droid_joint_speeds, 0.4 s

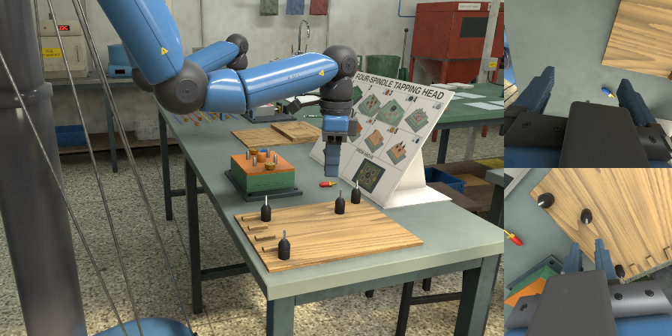R joints -13 19 83 0 -102 29, 539 -112 110, -1 0 -100, -28 -96 0, 22. L joints 35 5 103 0 -108 66, 392 434 115, 0 0 -100, 98 20 0, 94. Torso joints 770. Base. Camera 251 -948 415, 13 94 -33, 99 -14 0

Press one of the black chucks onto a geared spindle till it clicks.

[0.03, 0.09, -0.16, 0.00, 0.06, -0.69, 0.77, 0.00, 0.00, 0.00, 0.00, 0.00, 0.00, 0.00, 0.000, 0.000, 0.000, 0.000]
